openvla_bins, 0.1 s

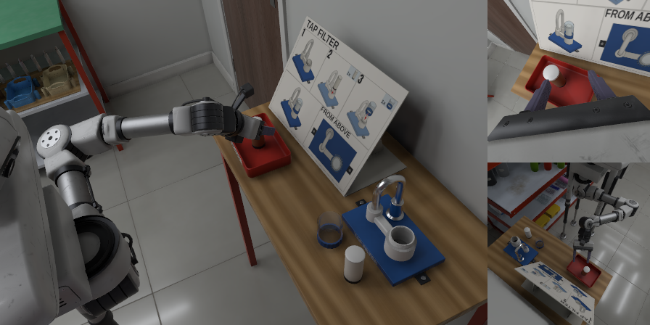R 36 -94 1065, 51 0 86, 81 34 -48, 72. Camera 840, -14 -68 -72

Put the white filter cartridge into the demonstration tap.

136 141 113 127 134 137 166
